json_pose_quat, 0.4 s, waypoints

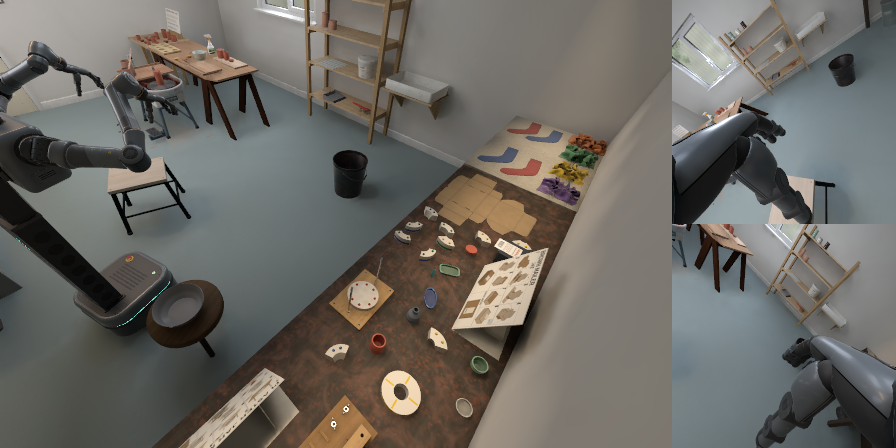R 561 -235 1185, 0 0 -100, 100 0 0, 96, tips 17 -13 122, 29 106 123, 6 107 125, -18 107 121. L 513 200 1237, 0 0 -100, -100 0 0, 96, tips 17 13 122, 29 -106 123, 6 -107 125, -18 -107 121. Base. Camera -265 -1620 1859, 63 29 -72, 46 -89 4
{"right": {"position": [0.561, -0.235, 1.185], "rotation": [0.002, -0.707, -0.707, 0.001], "gripper": 0.096, "thumb": [0.017, -0.013, 0.122], "index": [0.029, 0.106, 0.123], "middle": [0.006, 0.107, 0.125], "ring": [-0.018, 0.107, 0.121]}, "left": {"position": [0.513, 0.200, 1.237], "rotation": [0.001, 0.707, -0.707, -0.001], "gripper": 0.096, "thumb": [0.017, 0.013, 0.122], "index": [0.029, -0.106, 0.123], "middle": [0.006, -0.107, 0.125], "ring": [-0.018, -0.107, 0.121]}, "base": [0.000, 0.000, 0.000]}

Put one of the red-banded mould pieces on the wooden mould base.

{"right": {"position": [0.559, -0.235, 1.186], "rotation": [0.000, -0.707, -0.707, 0.000]}, "left": {"position": [0.510, 0.200, 1.239], "rotation": [0.000, 0.707, -0.707, 0.000]}, "base": [0.009, 0.000, -0.012]}
